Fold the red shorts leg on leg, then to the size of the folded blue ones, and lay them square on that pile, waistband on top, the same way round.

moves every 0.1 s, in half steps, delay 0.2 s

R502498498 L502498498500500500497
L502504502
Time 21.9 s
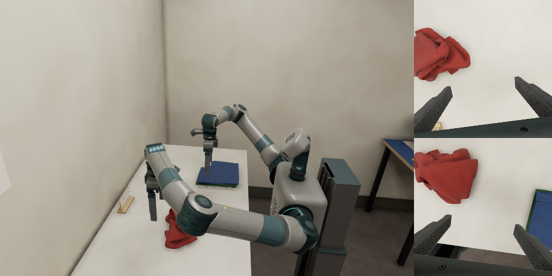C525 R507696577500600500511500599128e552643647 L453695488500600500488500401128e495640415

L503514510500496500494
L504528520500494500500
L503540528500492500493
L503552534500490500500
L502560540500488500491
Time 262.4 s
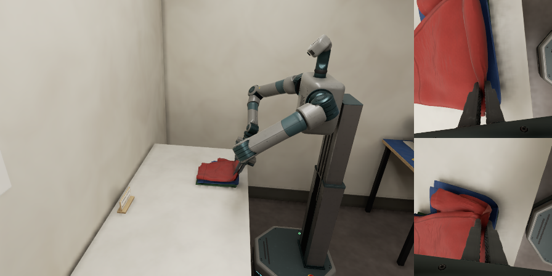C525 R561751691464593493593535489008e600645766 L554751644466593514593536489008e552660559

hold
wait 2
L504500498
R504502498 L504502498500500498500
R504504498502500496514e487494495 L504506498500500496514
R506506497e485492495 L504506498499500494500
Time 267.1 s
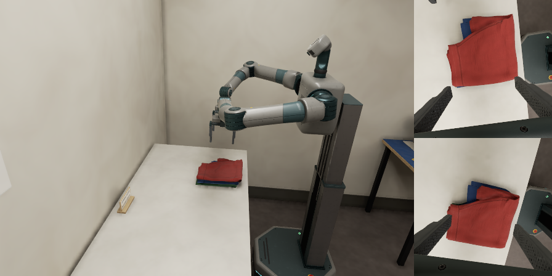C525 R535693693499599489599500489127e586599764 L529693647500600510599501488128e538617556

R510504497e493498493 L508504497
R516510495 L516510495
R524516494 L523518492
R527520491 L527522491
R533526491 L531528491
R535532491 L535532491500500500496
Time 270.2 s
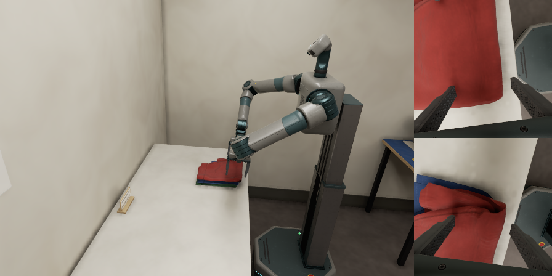C525 R561751688493599490599506489113e588635760 L555751641494599511599507489112e550655555

R502526498e493514487 L502526498e503510508
L502516498
R502506498
hold
hold
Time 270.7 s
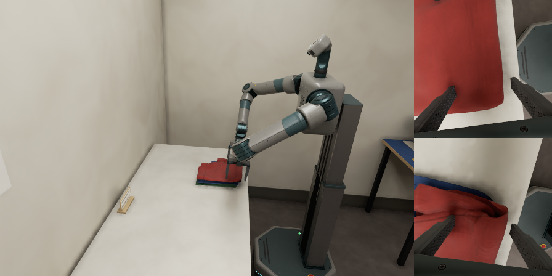C525 R561756687493599490599506489113e588638759 L555756641494599511599507489112e551657555

hold
hold
L502500500
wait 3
R502502498 L502502498
R502504498 L502504498
hold
hold
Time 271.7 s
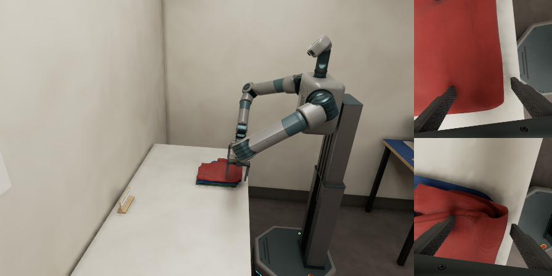C525 R561756687492599490599506489113e588638758 L555756641494599511599507489112e551657556

hold
hold
hold
R502500498
R502502498
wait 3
R502502498 L502504500
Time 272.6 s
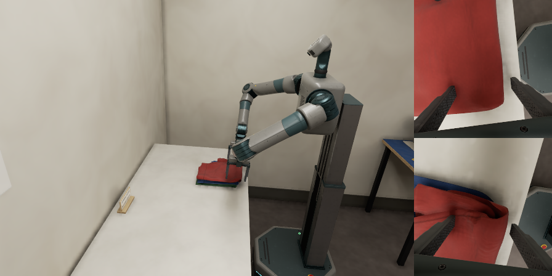C525 R561757687492599490599507489113e588639758 L555757641494599511599508489112e551657556

R502504498 L502506500
R502506498
L502504498
hold
hold
R504506498
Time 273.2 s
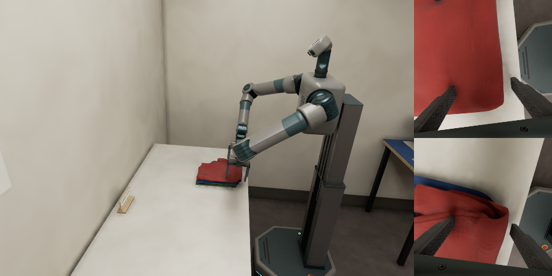C525 R561757687492599490599507488112e588639758 L555757641493599511599508489112e551657556

R504508498
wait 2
R504504498
R504502498500500496494 L502500498500500498494
R506502497 L504500498
R510502499500498496494 L506500497500500498492
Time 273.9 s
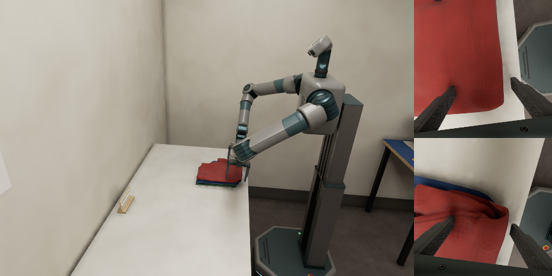C525 R561757687491599490599508488109e588639758 L555757641493599511599508489112e551658556

R514502499 L510500497
R516502498500500496494 L514500497500500498494
R518502496 L514502497
R516504498502500496490 L514502497500500498494
R514504499502500496493 L512502497
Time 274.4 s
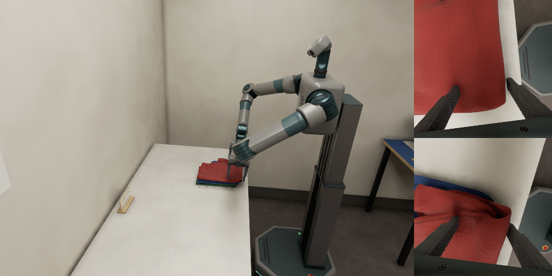C525 R561757687491599490599508489096e588639759 L555757641493599511599509489096e551658555

R514504499502500496496 L512502497500500498493
R514504499 L512502497
R516504498500500498490 L512502497500500498493
R516504498 L512502497
R516504498500500496490 L512502497498502498493
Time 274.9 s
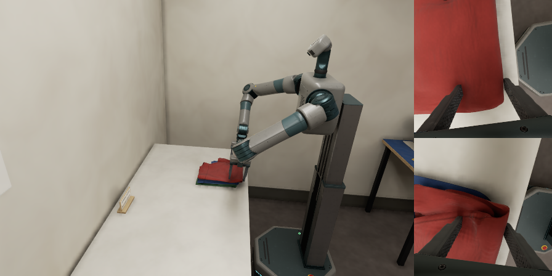C525 R562757687491599491599508489079e589640759 L557757641492599511599509489078e552658555

R516502498500500496490 L514500497
R516502498500500496496 L514502497500502498494
R516504498 L514502497500500496500
R514504499 L512502497
hold
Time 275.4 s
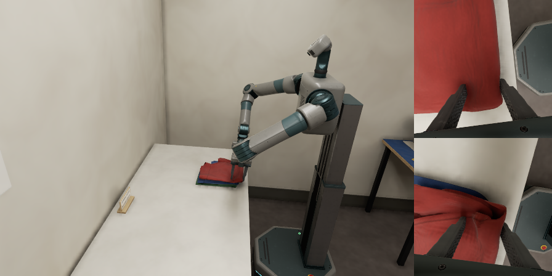C525 R564757687491599490599508489067e589640759 L558757641492599511599509489066e552658556

L508502497500500498500
hold
hold
hold
hold
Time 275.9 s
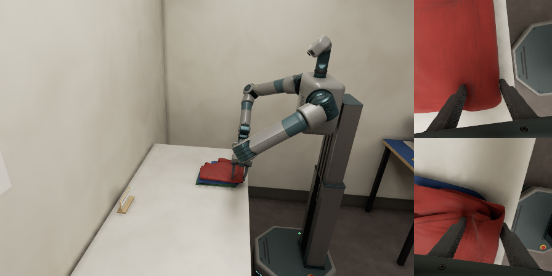C525 R565757687491599490599508489067e590640760 L559757641493599511599509489066e552659555

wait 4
R510506499502500502497 L508506497500500504497
R512508499503500508492 L510508497501500510493
R514510499503500516500 L512510497502500516500
R516510498502500520495 L514510497502500520495
R516510497502500520500 L514510497502500520500
R514508497502500518490e522526504 L514508497502500518490
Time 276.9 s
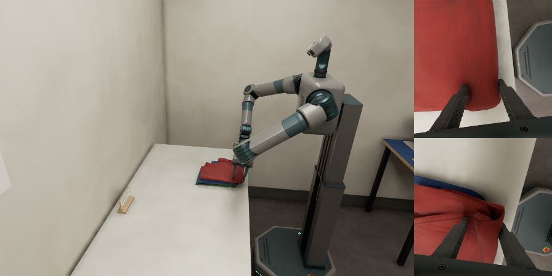C525 R565757687485599492598514489056e593644761 L559757641486598511598515489056e553661555

R512506497501500514490e514518501 L514506497501500512490
R510504499501500508493e508510501 L512506497501500508492
hold
R508502499500500500490 L508502497500502500490
R504500500500500500490 L506502497500502498490
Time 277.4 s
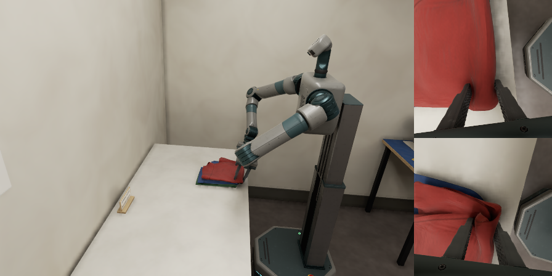C525 R566758687474596492596525489041e596647762 L560758640475596513596526489046e555664556

R504500500500500498490 L506502497500500498490
R502500500 L504502498500500496490
R502500500500500498494 L504502498500500496490
R500500500 L502502498500500496490
R498498498502500500491 L500502498500500498490
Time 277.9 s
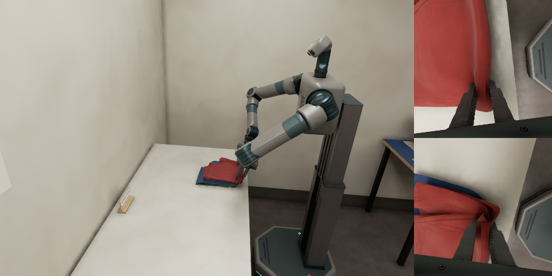C525 R567758687473596492596526489018e597647762 L561757641474596513595528489022e555664556

R496498498502500500491 L498502498500500498491
R496498498500500500493 L498500496500500498492
R496498500500500500493 L498500496500500498492
R496498500500502500494 L500502498500500500493
R496500500500502500495 L500502498500500500493
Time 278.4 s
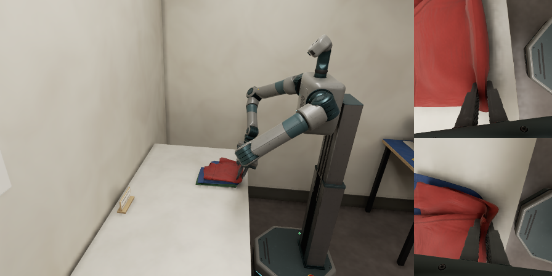C525 R567757687474596493596526490011e597647762 L560756641475596513596527489015e555663555

R496500500500500500495
hold
hold
hold
hold
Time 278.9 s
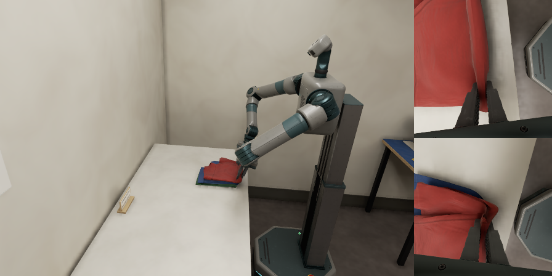C525 R567757687474596492596525489010e596646762 L560756641475596513596527489013e554663555

hold
R496494498 L500496498
R494486499 L498488498500500498500
R492476501500502498500 L496478498500500496500
R492468501 L494468499
R492460501502500496500 L492460499500500496500e482468500
R492454499502500496500 L490454499500500496500
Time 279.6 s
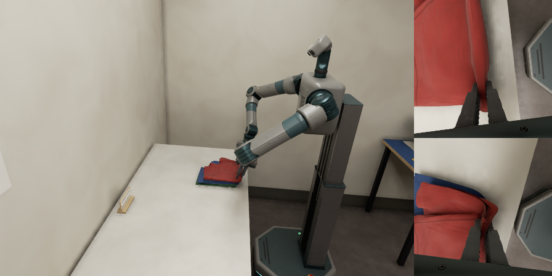C525 R565754687475596492596524489009e596644763 L559754641476596513596525489013e553661555

R488450499501500494500 L486450499499498494500
R486446499499500494500e480454504 L484448500499498494500
R480444500499500494500 L480444500499500494500
R476444502499500494500 L476444500499500494500
R474444502499500494500 L474442500499500494500
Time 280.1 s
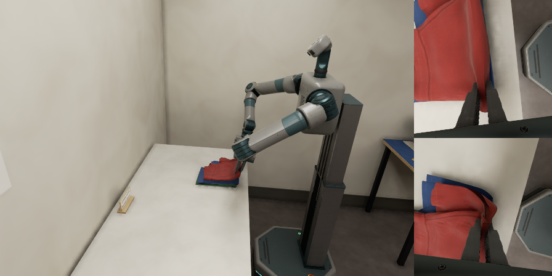C525 R563746687478597492597521489009e594639764 L557745641479597513597522489013e550655554

R470444501499500494500 L470442503499500494500
R468444501499500494500 L470444503499500494500
R468446501499500494500 L468444503499500494500
R468448501499500494500e479454494 L468448501
R468450501e482454496 L468450501500500496500
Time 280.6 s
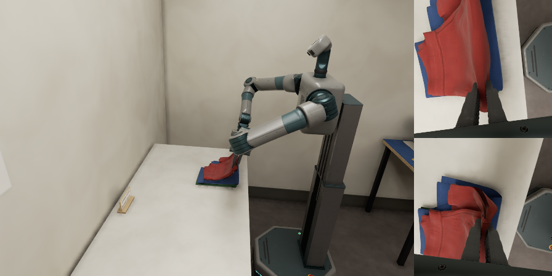C525 R557735688482598492598517489009e591629765 L551734642483598512598518489012e546647553

R468454501500500496500 L470454501500500496500
R470458503500500496500 L470458501500500496500
R472462503500500496500 L472462501500500496500
R474466502502500496500 L474466502
R478472500 L478472500500500498495
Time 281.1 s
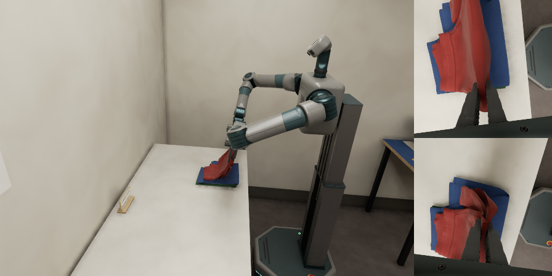C525 R549725689486599491598513489009e588619765 L543724643487598512598514489010e543638553

R482478500502500498500 L484478500500500498495e492476503
R490486499 L490484499500500498495e494482503
hold
hold
hold
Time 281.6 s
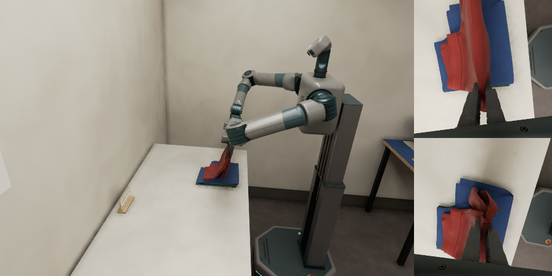C525 R546721689487599491599512489009e586616764 L540720643489599511599513489010e542635553

R502498498500500500500
hold
hold
hold
hold
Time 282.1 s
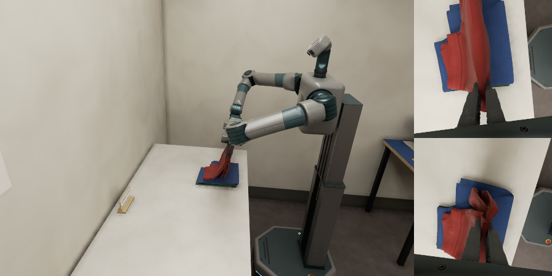C525 R546721689487599491599512489009e586616764 L540720643489599511599512489010e542634553

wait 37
R498492498 L498492498
R494486499 L494486499
R488478499 L488480499
R486474499500500498500 L484476500
R482472500 L482470500500500498500
R478468500 L478466500
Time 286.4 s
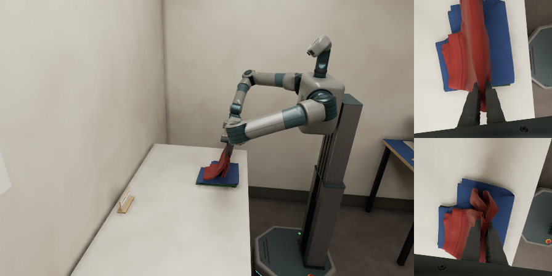C525 R545720689487599491599512489009e586615764 L539719643489599511599513489010e541633553

R474466500500500498500 L474464500
R470464503 L472464501500500498500
R466462503500500498500 L468462501
R464460503500500498500e485470487 L464460503
R462458502e485472487 L462460504500500498500
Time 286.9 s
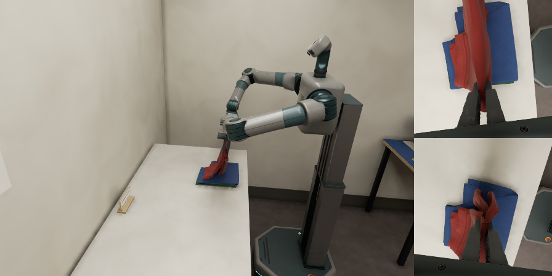C525 R539713690489599491599510489009e585611763 L533712644490599511599511489010e540628553

R460460502502500498500e483472486 L460460504
R456460502502500498500 L456458502500500498500
R454460502 L454458502
R450458505 L450458503
R448460505 L450458505
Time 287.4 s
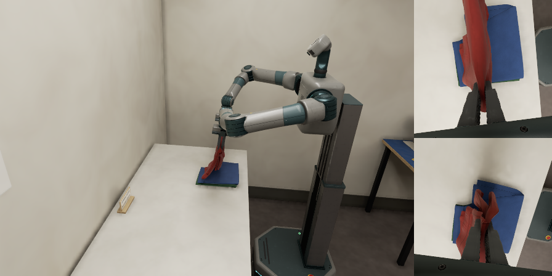C525 R530706691490599491599509489009e582605761 L524705645492599511599510489010e539623554

R446460505 L448458505
R444462505 L446462505
R444466505 L444466503
R444472503 L444470503
R444478503 L444476503
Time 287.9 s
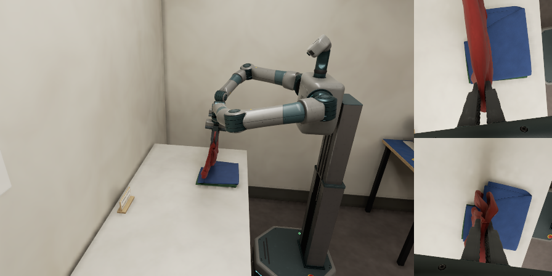C525 R520699692491599491599508489009e580603758 L515698646492599510599509489010e538619556

R446482503 L446482505
R446488505500500502500e475498470 L446486505
R448490505 L448490503
R450492505 L450492503502500502500
R452492503 L452492503
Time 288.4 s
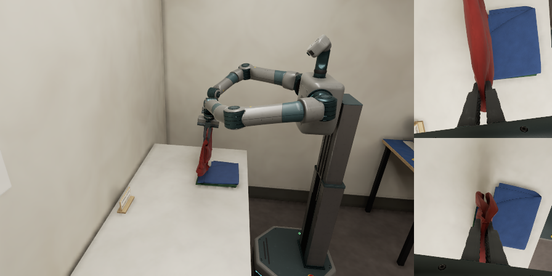C525 R507695693491599491599508489009e575601753 L502694648492599510599509489010e537617561

R454494504502500502500 L454492502500500504500
R458494502 L458492502
R462496504 L462494502
R468496503500500504500 L468494503
R472496501 L472496501502500502500
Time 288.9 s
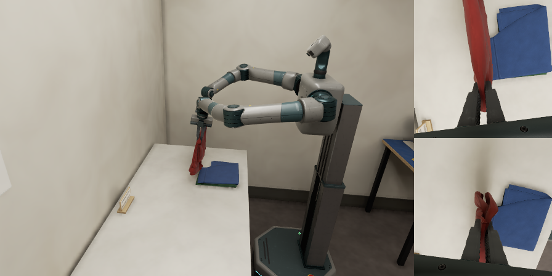C525 R498694694490599491599509489009e572602749 L493693648491599511599510489010e537617565

R478496500 L478496500
R486496499
L496496498
L500496498
hold
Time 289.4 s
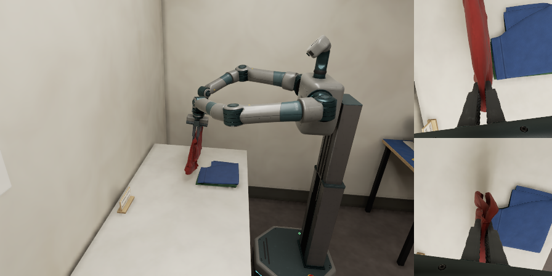C525 R492694695489599491599510489009e569603746 L487693649490599511599511489010e537617568

hold
hold
hold
hold
R504494498 L504496498
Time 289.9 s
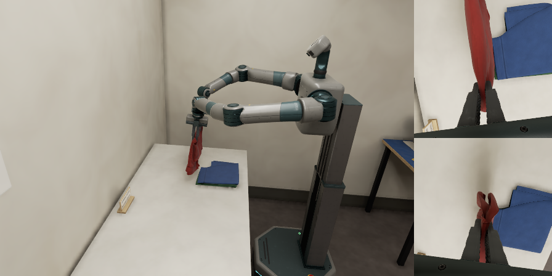C525 R492694695489599491599510489009e569603746 L486693649490599511599511489010e537617569

hold
hold
hold
hold
hold
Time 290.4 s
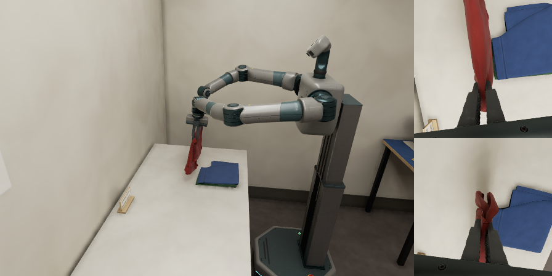C525 R492694695489599491599510489009e569603746 L486693649490599511599511489010e537617569

hold
hold
hold
hold
hold
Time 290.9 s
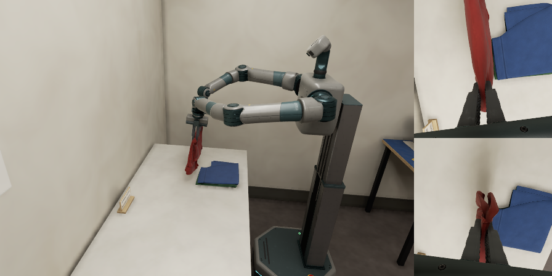C525 R492694695489599491599510489009e570603746 L486693649490599511599511489010e537617569

hold
hold
hold
hold
hold
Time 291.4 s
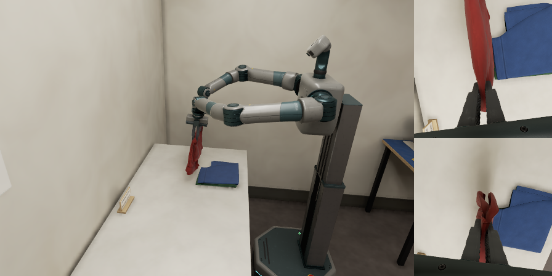C525 R492694695489599491599510489009e570603746 L486693649490599511599511489010e537617569

hold
hold
hold
hold
hold
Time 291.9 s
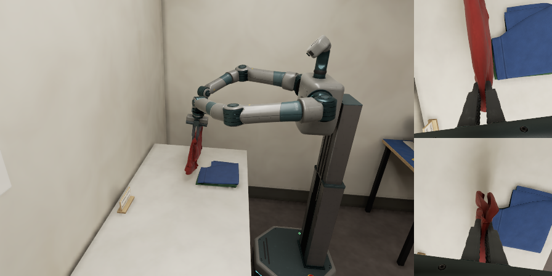C525 R492694695489599491599510489009e570603746 L486693649490599511599511489010e537617569

hold
hold
hold
hold
hold
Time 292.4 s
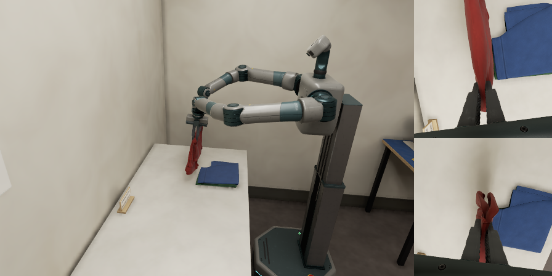C525 R492694695489599491599510489009e570603746 L486693649490599511599511489010e537617569

R502502498 L504500496
R504506498 L504506496
R504514498 L506512495
R506516497 L506516497
R508520497 L506520497
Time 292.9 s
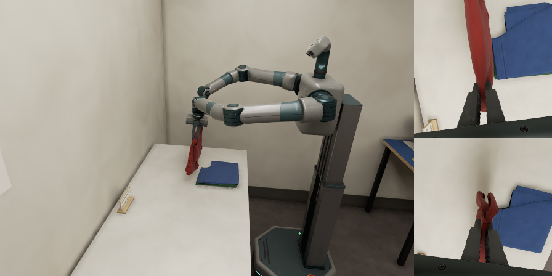C525 R492694695489599491599510489009e569603746 L486693649490599511599511489010e537617568

R508522497 L508522497
R510524497 L510524497
R510526497 L510526497
R512526497 L512526495
R514528497 L514528495500500502500
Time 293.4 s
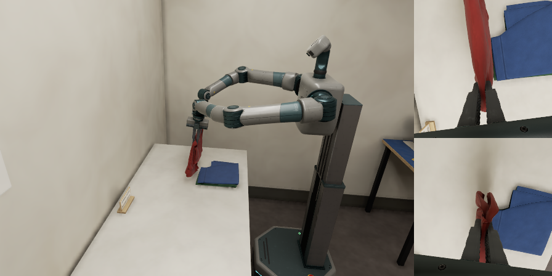C525 R493699695489599491599510489009e569607746 L487698649490599511599511489010e538620568

R518528496 L518528494
R522530496500500502500 L520530496500500502500
R526530496 L524530496500500502500
R530530495 L528530495500500504500
R532530497500500502500 L531530493
